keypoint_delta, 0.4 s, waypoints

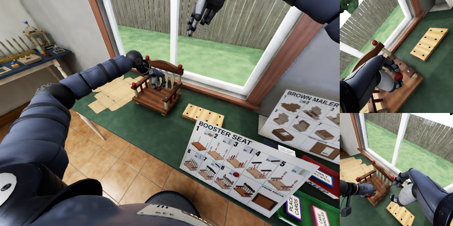R 79 124 517, -38 92 8, 14 -3 99, 26, tips 15 26 124, 24 67 125, 6 67 125, -10 40 66, -21 39 60. L -65 423 562, 1 100 -1, -76 0 -65, 22, tips 15 -28 125, 24 -65 125, 6 -66 125, -10 -43 56, -22 -42 51. Base. Head 14 49. Camera 675, 0 76 65, 100 0 0

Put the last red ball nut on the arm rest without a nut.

R501500500500500500500500500t500499500i500500500m500500500r500500500l500500500 L539541511511501512489500492t502486497i499507498m500506498r500500500l501500500 B500500500 E500500
